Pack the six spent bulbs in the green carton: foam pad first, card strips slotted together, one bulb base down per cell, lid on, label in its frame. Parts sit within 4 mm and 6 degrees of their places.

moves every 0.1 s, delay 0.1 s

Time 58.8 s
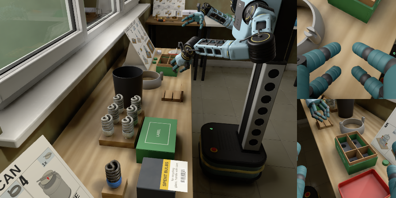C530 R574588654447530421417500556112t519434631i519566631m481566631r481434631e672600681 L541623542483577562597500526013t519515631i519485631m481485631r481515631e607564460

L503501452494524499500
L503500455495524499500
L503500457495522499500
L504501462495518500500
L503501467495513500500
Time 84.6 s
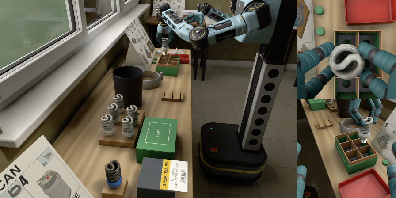C530 R574588654447530421417500556112t519434631i519566631m481566631r481434631e672600681 L527605616511589545598499478028t519522630i519477631m481477631r481522631e563577531

L503536517495500497500
L500536508494500497500
L499530504494500497500
L499521502495500498500
L499514502496499498500
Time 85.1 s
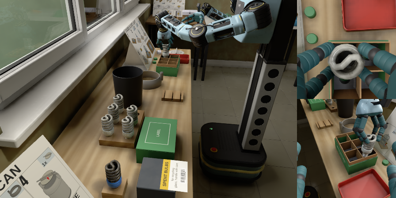C530 R574588654447531421417500556112t519434631i519566631m481566631r481434631e672600681 L528619625515591538597493478028t519522630i519477631m481477631r481522631e566577543

L500509501
L500505501498500499500
L500503501499500500500
L499501501501500501500
L500500501502500502500
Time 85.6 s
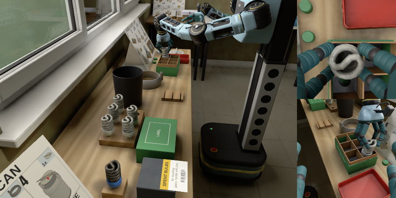C530 R574588654447530421417500556112t519434631i519566631m481566631r481434631e672600681 L527623626517592535597490478028t519522630i519477631m481477631r481522631e566576546

L500500500503500502500
L501500499503500502500
L502501498503500502500
hold
hold
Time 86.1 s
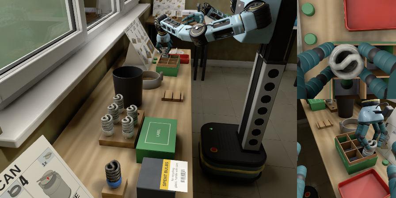C530 R574588654447530421417500556112t519434631i519566631m481566631r481434631e672600681 L527623626514591539597494478028t519522630i519477631m481477631r481522631e566578544

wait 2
L501499498
L501500498
L501501497501500500500
L502501497
L502502496502500501500
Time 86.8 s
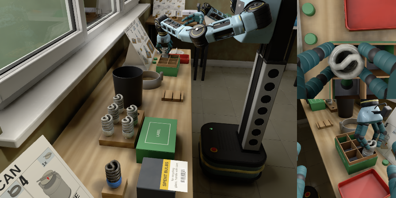C530 R574588654447530421417500556112t519434631i519566631m481566631r481434631e672600681 L527624626514591539597494478028t519522630i519477631m481477631r481522631e566578543

L503502495502500501500
L503503494503500502500
L504503494503500502500
L504505494504500502500
L503505496
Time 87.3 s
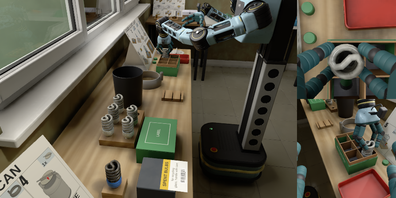C530 R574588654447530421417500556112t519434631i519566631m481566631r481434631e672600681 L528625624512590542598497478028t519522630i519477631m481477631r481522631e567582538

L502506497503500501500
hold
L501502499
hold
hold
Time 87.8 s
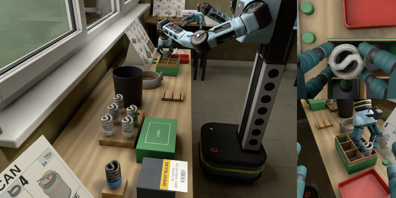C530 R574588654447530421417500556112t519434631i519566631m481566631r481434631e672600681 L529627623511589545598499478028t519522630i519477631m481477631r481522631e568584537

Lt500493498i500513496m500513496r500487496
Lt500498499i500503499m500503499r500497499
Lt500501500i500498500m500498500r500502500
Lt500503500i500496500m500496500r500503500
Lr500503500
hold
Lt500501500
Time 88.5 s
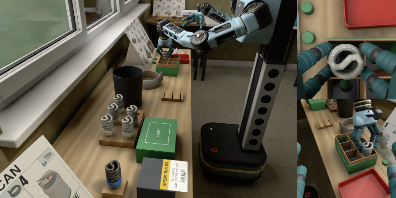C530 R574588654447530421417500556112t519434631i519566631m481566631r481434631e672600681 L529627623511589545598499478036t519525630i519474631m481474631r481526631e568584536

hold
hold
L501488499
L502475499
L506459498t500501500r500501500
L511451497
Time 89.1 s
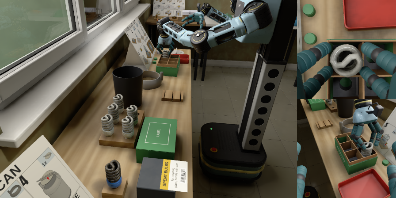C530 R574588654447530421417500556112t519434631i519566631m481566631r481434631e672600681 L529621623511589545598499478037t519526630i519473631m481473631r481527631e567582536

L516457496e493488492
L518468496
L514482497
L509492498
hold
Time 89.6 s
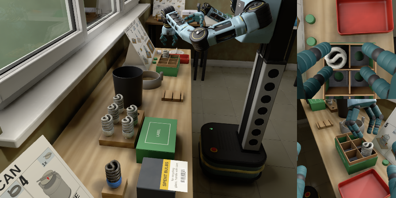C530 R574588654447530421417500556112t519434631i519566631m481566631r481434631e672600680 L535608622510589545598500478038t519527630i519473631m481473631r481527631e565580533

hold
hold
B500501500
B503509500
B507524500
B510537500
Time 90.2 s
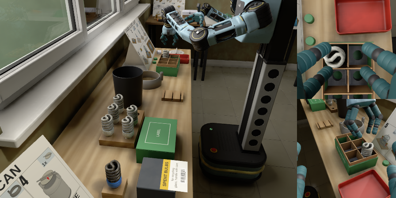C530 R573588651447530421417500556112t519434631i519566631m481566631r481434631e670600676 L533608620511589545598499478038t519527630i519473631m481473631r481527631e563580528

B512543500
B512541500
L502499501 B509531500
B504516500
L504499505499500501500
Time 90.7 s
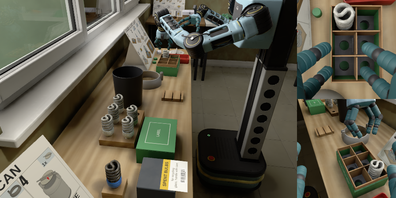C530 R564587631447531421417500556112t519434631i519566631m481566631r481434631e663600660 L524608600511588546598499478038t519527630i519473631m481473631r481527631e556580513

hold
hold
hold
hold
hold
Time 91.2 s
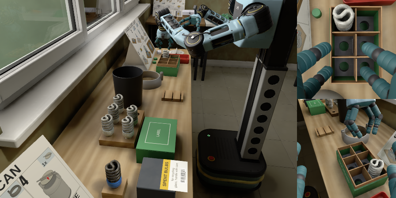C530 R564588633447531421417500556112t519434631i519566631m481566631r481434631e663600659 L525608601511589545598500478038t519527630i519473631m481473631r481527631e555580512

hold
hold
hold
hold
L499491489503497500500
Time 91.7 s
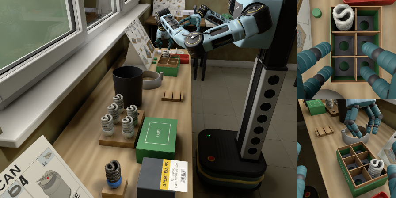C530 R565588633447530421417500556112t519434631i519566631m481566631r481434631e663600659 L525608601510589545598500478038t519527630i519473631m481473631r481527631e555580512

L497481480505494500500
L494468467509491501500
L492460458511488501500
L490454451513487501500
L490453449514486500500
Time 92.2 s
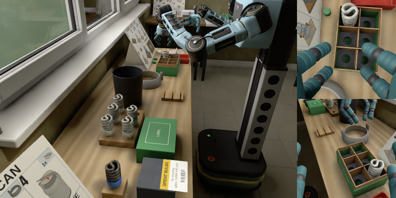C530 R565588633447530421417500556112t519434631i519566631m481566631r481434631e663600659 L522596589503583556600503491038t519527630i519473631m481473631r481527631e556582497

L489456446514486500500
L489462443514485500500
L487472438511483500500
L487482435507481501500
L486495433503480501500
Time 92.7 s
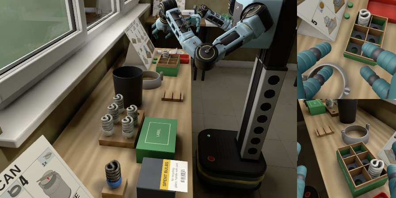C530 R565588633447530421417500556112t519434631i519566631m481566631r481434631e663600659 L518582568489572569599503512038t519527630i519473631m481473631r481527631e561583481

L486505433501479501500
L486513433500480500500
L487516434500480500500
L487518434499480500500
L486519434499480501500e540488460
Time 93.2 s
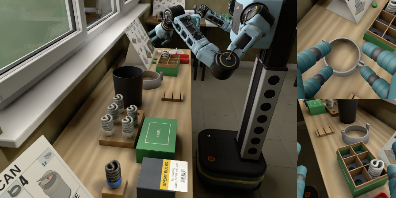C530 R565588633447530421417500556112t519434631i519566631m481566631r481434631e663600659 L511585541469570564592503540038t519527630i519473631m481473631r481527631e574584461

L486519434499480500500
L486519434499480500500
L486518435499480500500
L486518435499480500500
L486518435500479500500
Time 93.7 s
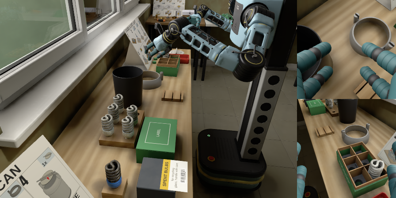C530 R565588633447530421417500556112t519434631i519566631m481566631r481434631e662600659 L504594511451570551575504566038t519527630i519473631m481473631r481527631e594577444

L487519435500479500500
L487519435500479500500
L486519435499480499500
L486519435499480498500
L485519435499479498500
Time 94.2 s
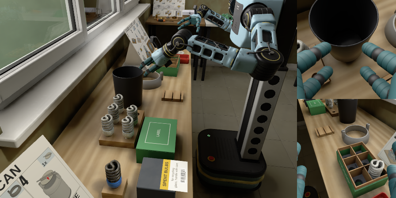C530 R565588633447530421417500556112t519434631i519566631m481566631r481434631e662600659 L498601486440570538555503583038t519527630i519473631m481473631r481527631e602575440

L486520435499479497500
L486520435499479496500
L486520435499479495500
L486519438500480495500
L488515447500483495500
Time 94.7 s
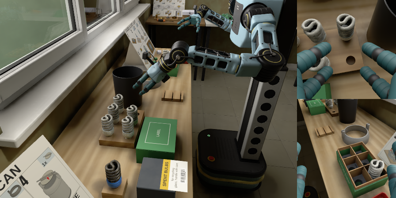C530 R564588633447531421417500556112t519434631i519566631m481566631r481434631e662600659 L492609459435574520530501595038t519527630i519473631m481473631r481527631e604576441

L492512460499486496500
L496507475
hold
hold
hold
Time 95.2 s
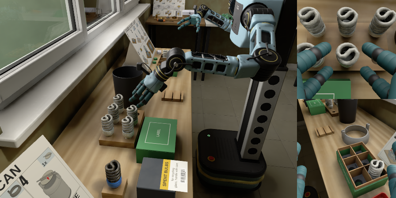C530 R564588632447531421417500556112t519434631i519566631m481566631r481434631e662600659 L489613446437577510516500599038t519527630i519473631m481473631r481527631e601576441

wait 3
L501499502
hold
L501499502
hold
hold
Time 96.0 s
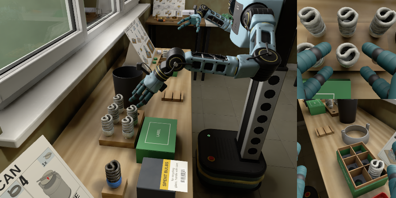C530 R564588633447531421417500556112t519434631i519566631m481566631r481434631e662600659 L489613446437577509515500599038t519527630i519473631m481473631r481527631e601576441

hold
L498502502500500497500t500508500i500492500m500492500r500507500
L494505502500500494500
L491509503499499489500
L489511503498499487500m500497500
L490513504498500489500
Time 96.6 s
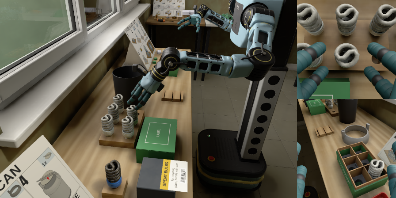C530 R564588633447531421417500556112t519434631i519566631m481566631r481434631e662600659 L487615447443582509515499599052t519534630i519466631m481466631r481533631e596576443

L493514504498500493500
L497517502499500496500
L499519501
L500519500
L501518501
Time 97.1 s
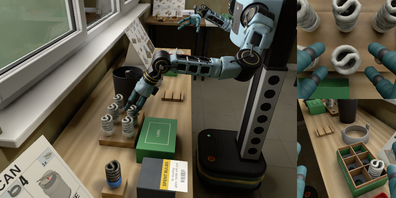C530 R565588633447531421417500556112t519434631i519566631m481566631r481434631e663600659 L484623447451587508515500599053t519535630i519465631m481466631r481534631e588579448

L502513501
hold
L501501500
hold
hold
Lt500495500i500505500m500505500r500495500
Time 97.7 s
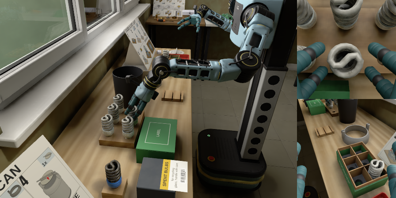C530 R564588633447531421417500556112t519434631i519566631m481566631r481434631e663600659 L485627448451587508515500599053t519535630i519465631m481466631r481534631e588581448

hold
hold
Lt500496500i500505500m500505500r500495500
Lt500496500i500504500m500505500r500495500
Lt500496500i500505500m500505500
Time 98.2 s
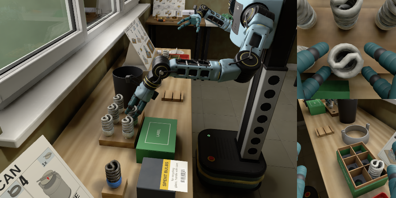C530 R564588633447531421417500556112t519434631i519566631m481566631r481434631e663600659 L485627448451587508515500599042t519529631i519471631m481471631r481528631e588581448

Lt500496500i500504500m500505500r500495500
Lt500496500i500504500m500505500r500495500
Lt500496500i500504500m500505500
Lt500500501i500501500m500502500r500499500
Lt500496499i500509498m500509498r500492498
Lt500490497i500516495m500516495r500484495
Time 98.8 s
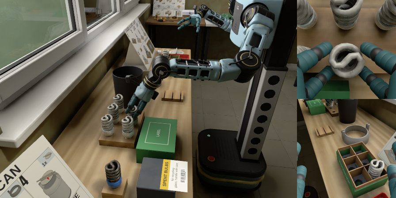C530 R564588633447531421417500556112t519434631i519566631m481566631r481434631e663600659 L485627448451587508515500599034t519525631i519475631m481476631r481524631e588581448

Lt500487496i500520494m500520493r500480493
Li500518494
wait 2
R501501505 L501486500
R500502509 L502473502500501501500e501488493
R499503514 L507460510500503501500
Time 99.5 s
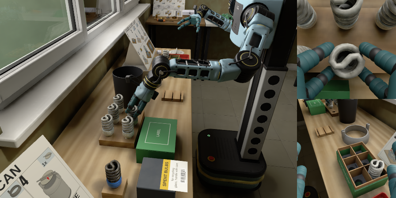C530 R564588633447531421417500556112t519434631i519566631m481566631r481434631e662600659 L485626448451587508515500599030t519523630i519477631m481478631r481522631e588580448

R499504518 L514454521500506500500
R498506522 L522456534500510500500
R498507525 L528461544500514500500
R497507526 L532467551500516499500
R497506525 L533471555500517499500
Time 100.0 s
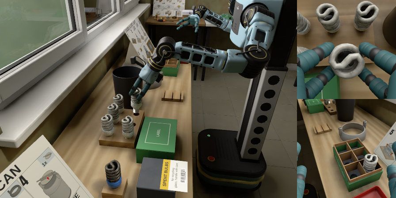C530 R563590641447530421417500555112t519434631i519566631m481566631r481434631e660599662 L491608459451586513526501597030t519523630i519477631m481478631r481522631e594571441

R498506522 L533475557500518499500
R498505519 L531480559500519499500
R499504515 L529485562501519499500
R499502511 L526490564501520499500
R500501507 L524496565501520499500
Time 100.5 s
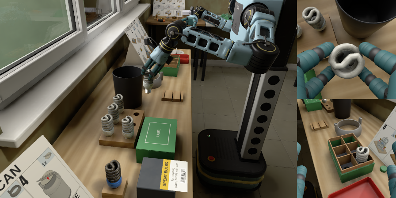C530 R562592650447530421417500555112t519434631i519566631m481566631r481434631e658599664 L503599483456587523549501587030t519523630i519477631m481478631r481522631e595569440

L521499566500521499500
R501500501 L520501567500521499500
L520502568500521500500
L520502567500520500500
L520501567501520500500
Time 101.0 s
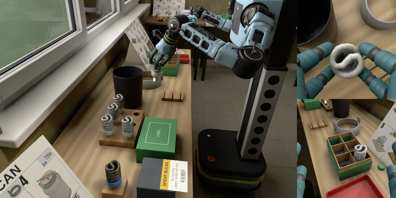C530 R562593651447531421417500556112t519434631i519566631m481566631r481434631e657598664 L511599508465587533570501571030t519523630i519477631m481478631r481522631e588576446

L519501566501520499500
L520501567501520500500
L520501566500520500500
L520500566500520500500
L520500566500520500500
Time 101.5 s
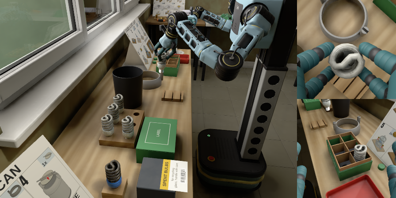C530 R562593651447531421417500556112t519434631i519566631m481566631r481434631e657598664 L519600536476588542587501549030t519523630i519477631m481478631r481522631e576585459

L520500566500520500500
L521501566500520500500
L521500566500520500500
L521501565500520500500
L520501565501520500500
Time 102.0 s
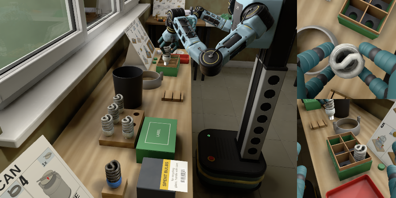C530 R562593651447531421417500556112t519434631i519566631m481566631r481434631e657598664 L527601564489588546598501522030t519523630i519477631m481478631r481522631e564588479

L520502565501520500500
L521502565501520500500
L521504564500519500500
L521505561500517500500
L518506551501514500500
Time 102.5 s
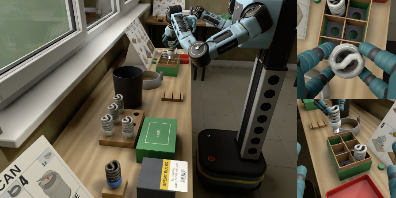C530 R562593651447530421417500556112t519434631i519566631m481566631r481434631e657598664 L535602591503589546600500493030t519523630i519477631m481478631r481522631e558586501

L514505539501511500500
L509503522501507500500
L505501510
L502500502
hold
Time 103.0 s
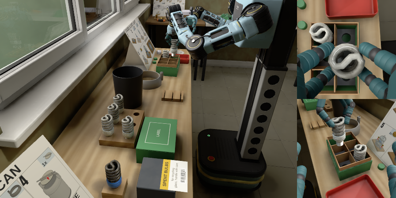C530 R562593651447530421417500556112t519434631i519566631m481566631r481434631e657598664 L541604607510589545598500478030t519523630i519477631m481478631r481522631e558584515

hold
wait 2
R501499498 L500499498
L500499497
hold
hold
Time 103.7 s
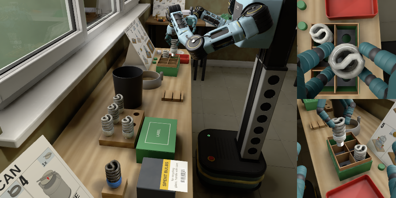C530 R562593651447530421417500556112t519434631i519566631m481566631r481434631e658599664 L540604607510588546598500478030t519523630i519477631m481478631r481522631e558584514

hold
hold
L504499511
L507500524
L509508535
L509518537499500500500
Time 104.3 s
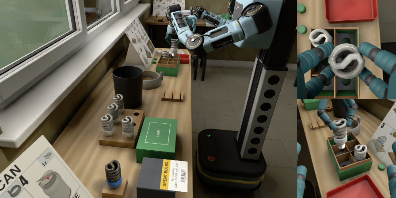C530 R562593651447530421417500556112t519434631i519566631m481566631r481434631e658599664 L542605613511588545598500478030t519523630i519477631m481478631r481522631e559583520

L508530528498500503500e507499522
L507536516497500505500
L506535506497500507500
L505530502497500507500
L505522501497500506500
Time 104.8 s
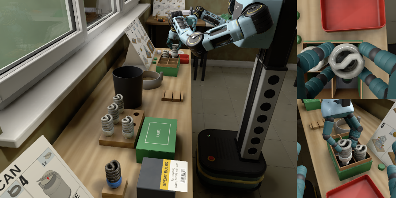C530 R562593651447530421417500556112t519434631i519566631m481566631r481434631e658599664 L544617621506591542597504478030t519523630i519477631m481478631r481522631e561583526

L504515501497499505500
L504509501
L503505500499500502500
L503502500
L503501500501500500500
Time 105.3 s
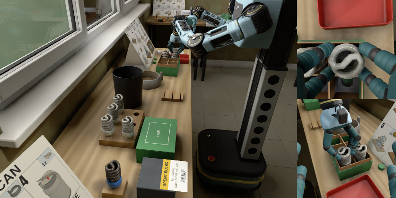C530 R562593651447530421417500556112t519434631i519566631m481566631r481434631e658599664 L545623622501592539597508478030t519523630i519477631m481478631r481522631e562585527

L503500500501500498500
L502500500502500497500
L501501499502500497500
L500501498502500497500
hold
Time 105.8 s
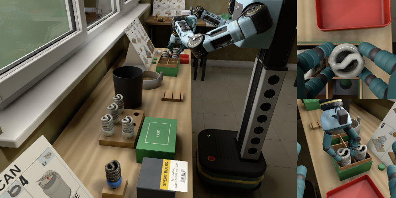C530 R562593651447530421417500556112t519434631i519566631m481566631r481434631e658599664 L546623622504591541597506478030t519523630i519477631m481478631r481522631e563586526

L500500498
hold
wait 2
L500500498
L499501498
L499502498501500499500
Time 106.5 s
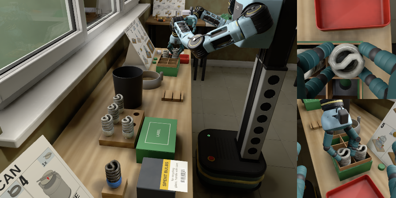C530 R562593651447530421417500556112t519434631i519566631m481566631r481434631e658599664 L545624622505591541598504478030t519523630i519477631m481478631r481522631e563586526

L498502497501500498500
L497502496502500498500
L496503496502500497500
L496504496503500497500
L497505497503500497500i501518494m501518494r501482494
